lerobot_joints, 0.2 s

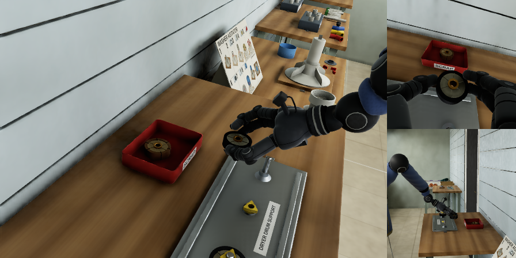R joints 132 18 -120 126 -58 -31 -98, 777 41 102, 80 18 -57, 31 -94 15, 53, tips 0 -39 168, 15 32 168, -15 42 170. Torso joints 451. Camera 501 644 536, 46 -70 -54, -79 -61 13
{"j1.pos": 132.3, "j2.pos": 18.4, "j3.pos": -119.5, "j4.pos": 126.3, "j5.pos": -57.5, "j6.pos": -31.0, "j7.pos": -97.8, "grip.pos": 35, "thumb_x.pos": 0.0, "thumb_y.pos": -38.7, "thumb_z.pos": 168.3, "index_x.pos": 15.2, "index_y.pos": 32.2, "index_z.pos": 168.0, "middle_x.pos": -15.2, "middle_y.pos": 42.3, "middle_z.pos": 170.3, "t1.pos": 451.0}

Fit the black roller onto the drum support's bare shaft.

{"j1.pos": 133.4, "j2.pos": 19.3, "j3.pos": -120.3, "j4.pos": 128.6, "j5.pos": -59.4, "j6.pos": -30.8, "j7.pos": -95.1, "grip.pos": 25, "thumb_x.pos": 0.0, "thumb_y.pos": -31.7, "thumb_z.pos": 165.3, "index_x.pos": 15.2, "index_y.pos": 32.2, "index_z.pos": 167.1, "middle_x.pos": -15.2, "middle_y.pos": 31.4, "middle_z.pos": 167.6, "t1.pos": 452.2}
